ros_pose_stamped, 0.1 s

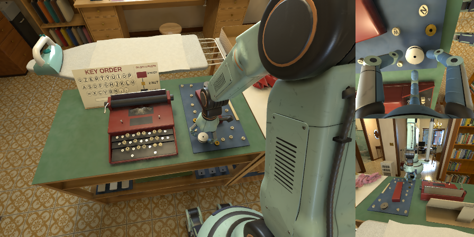R 370 34 871, -1 0 -100, -83 56 0, 57, tips 0 -37 146, 32 18 146, -32 18 146. Base. Head -8 56. Camera 43 200 1515, 55 -8 -83, -14 -99 0
pose: {position: {x: 0.3703, y: 0.0336, z: 0.8708}, orientation: {x: 0.466, y: -0.885, z: 0.001, w: 0.004}}
gripper: {position: 0.0573}
thumb: {thumb_x: 0.0000, thumb_y: -0.0368, thumb_z: 0.1463}
index: {index_x: 0.0316, index_y: 0.0184, index_z: 0.1462}
middle: {middle_x: -0.0316, middle_y: 0.0184, middle_z: 0.1462}
base: {forward: 0.0000, left: 0.0000, turn_left: 0.000}
head: {pan: -0.138, tilt: 0.980}

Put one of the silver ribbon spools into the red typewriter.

pose: {position: {x: 0.3702, y: 0.0326, z: 0.8648}, orientation: {x: 0.466, y: -0.885, z: 0.001, w: 0.003}}
gripper: {position: 0.0579}
thumb: {thumb_x: 0.0000, thumb_y: -0.0370, thumb_z: 0.1464}
index: {index_x: 0.0320, index_y: 0.0185, index_z: 0.1463}
middle: {middle_x: -0.0320, middle_y: 0.0185, middle_z: 0.1463}
base: {forward: 0.0002, left: 0.0000, turn_left: 0.000}
head: {pan: -0.138, tilt: 0.978}
